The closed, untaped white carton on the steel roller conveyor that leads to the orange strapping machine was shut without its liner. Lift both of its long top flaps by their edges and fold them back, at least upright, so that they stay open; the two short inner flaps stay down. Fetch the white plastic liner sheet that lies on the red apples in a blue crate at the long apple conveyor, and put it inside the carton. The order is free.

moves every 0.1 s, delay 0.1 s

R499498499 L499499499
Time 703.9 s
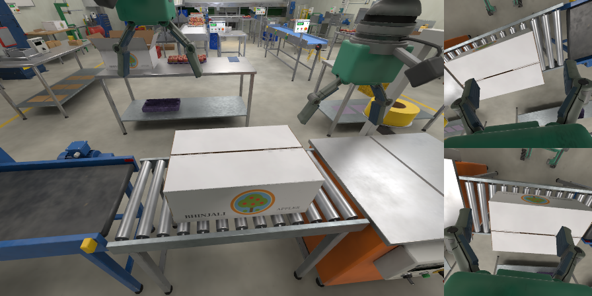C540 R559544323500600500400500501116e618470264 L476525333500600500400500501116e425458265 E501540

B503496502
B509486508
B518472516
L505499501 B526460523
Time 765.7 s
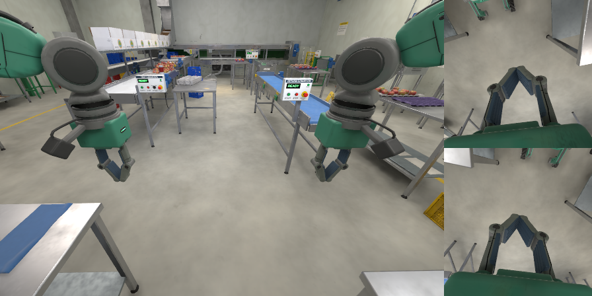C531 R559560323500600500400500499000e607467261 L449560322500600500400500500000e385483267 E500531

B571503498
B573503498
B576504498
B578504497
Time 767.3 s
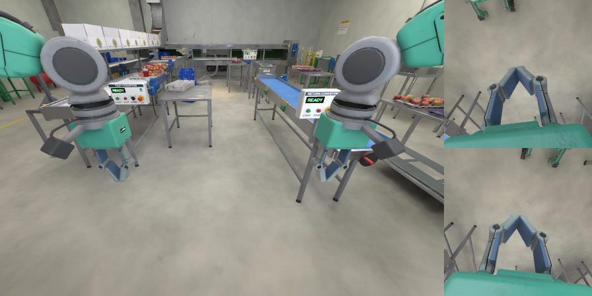C531 R559560323500600500400500499000e607467260 L449560322500600500400500500000e385483267 E500531

B561503498
B558503498
B554502498
B549502499
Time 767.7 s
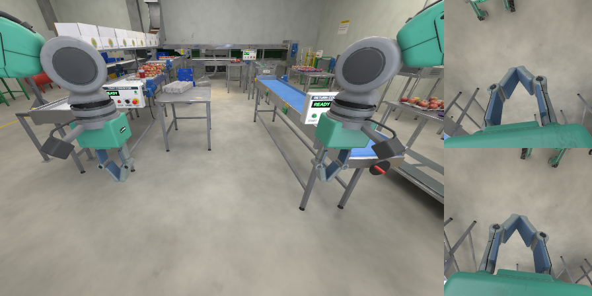C531 R559560323500600500400500499000e607467261 L449560322500600500400500500000e385483267 E500531

B544502499
B540502499
B535501498
B529501499
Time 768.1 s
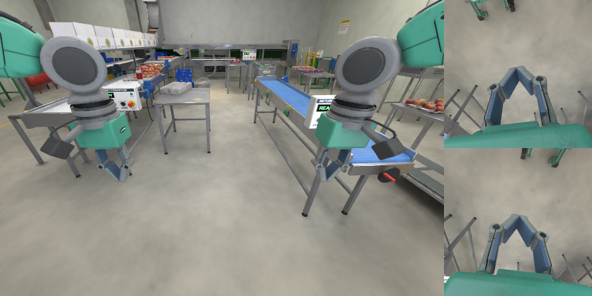C531 R559560323500600500400500499000e607467261 L449560322500600500400500500000e385483268 E500531

B524501499
B519501500
B513501499
B507501500
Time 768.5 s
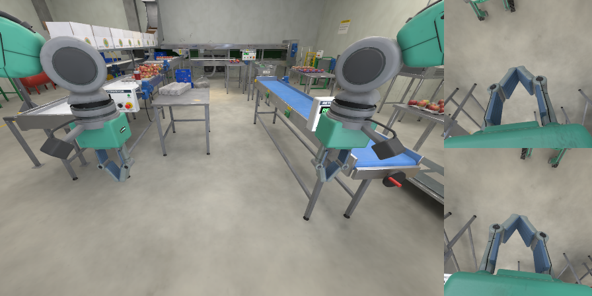C531 R559560323500600500400500499000e607467262 L449560322500600500400500500000e385483269 E500531

B503500500
B504500500
B509500499
B516501499
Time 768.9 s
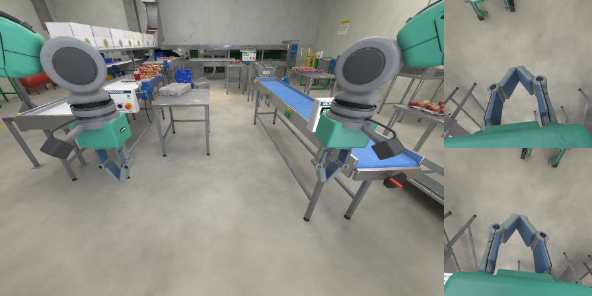C531 R559560323500600501400500499000e607467264 L449560322500600500400500500000e385483271 E500531

B522501500
B527502500
B532502499
B538502498
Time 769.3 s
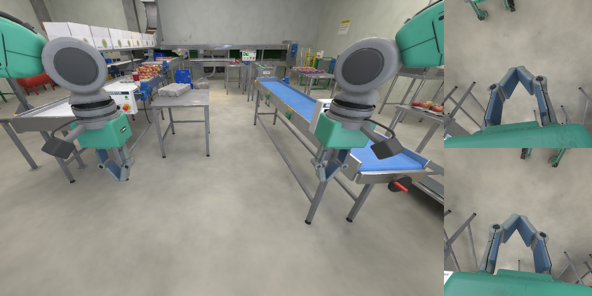C531 R559560323499600500400499499000e607467262 L449560322500600500400500499000e385483269 E500531

B543502499
B548502499
B552502498
B557503498
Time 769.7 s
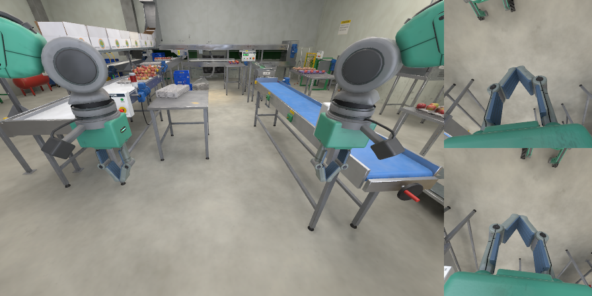C531 R559560323500600500400500499000e607467262 L449560322500600500400500500000e385483268 E500531

B560503498
B564503498
B567503498
B570504498
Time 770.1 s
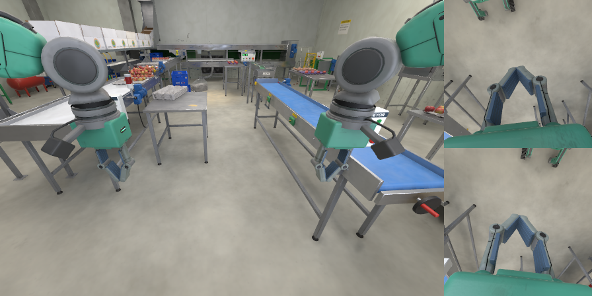C531 R559560323500600500400500499000e607467261 L449560322500600500400500500000e385483267 E500531

B572504498
B575504498
B576504498
B578504497
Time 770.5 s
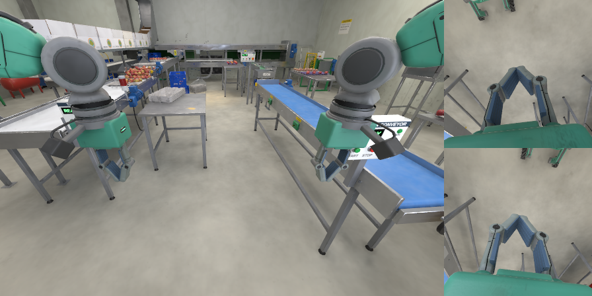C531 R559560323500600500400500499000e607467260 L449560322500600500400500500000e385483267 E500531

B579504497
B579503498
B579504498
B579504498
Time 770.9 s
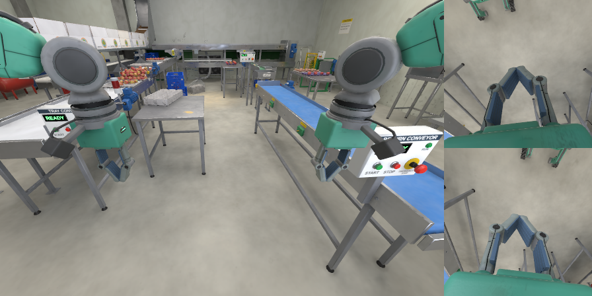C531 R559560323500600500400500499000e607467260 L449560322500600500400500500000e385483266 E500531

B578504497
B576503498
B575504498
B574504498
